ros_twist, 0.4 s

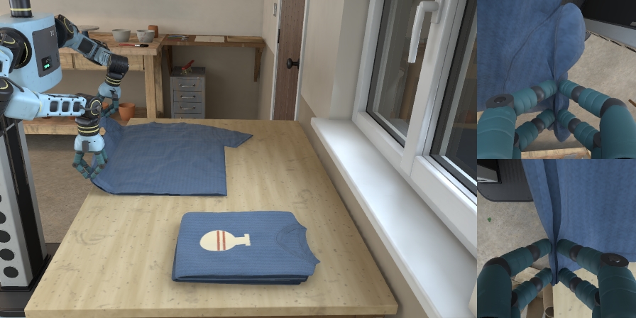R 293 -243 844, -4 0 -100, 100 0 -4, 2, tips 19 -11 129, 19 7 128, -19 9 129, -19 -11 129. L 220 221 888, -34 7 -94, -86 -43 28, 0, tips 19 9 129, 19 -7 128, -19 -8 129, -19 8 129. Base. Camera 690 -1455 1450, 5 91 -41, 100 -4 3

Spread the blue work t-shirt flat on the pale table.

right_twist: {linear: {x: 0.036, y: -0.003, z: 0.015}, angular: {x: -0.01, y: 0.16, z: -0.01}}
right_gripper: {position: 0.000}
right_thumb: {thumb_x: 0.000, thumb_y: 0.000, thumb_z: 0.000}
right_index: {index_x: 0.000, index_y: 0.000, index_z: 0.000}
right_middle: {middle_x: 0.000, middle_y: 0.000, middle_z: 0.000}
right_ring: {ring_x: 0.000, ring_y: 0.000, ring_z: 0.000}
left_twist: {linear: {x: 0.104, y: 0.001, z: 0.070}, angular: {x: 0.00, y: -0.01, z: -0.41}}
left_gripper: {position: 0.000}
left_thumb: {thumb_x: 0.000, thumb_y: 0.000, thumb_z: 0.000}
left_index: {index_x: 0.000, index_y: 0.000, index_z: 0.000}
left_middle: {middle_x: 0.000, middle_y: 0.000, middle_z: 0.000}
left_ring: {ring_x: 0.000, ring_y: 0.000, ring_z: 0.000}
cmd_vel: {linear: {x: 0.000, y: 0.000}, angular: {z: 0.000}}
